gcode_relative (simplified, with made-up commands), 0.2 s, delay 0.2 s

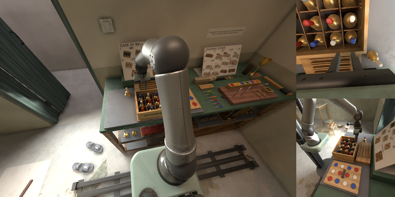R 551 77 166, 0 0 -100, 0 100 0, 28. Camera 8 136 702, 62 -12 -78, -18 -98 0

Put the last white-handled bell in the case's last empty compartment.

G91 G1 X25.7 Y40.0 Z-5.9 A0.0 B0.0 C0.0 S39.8
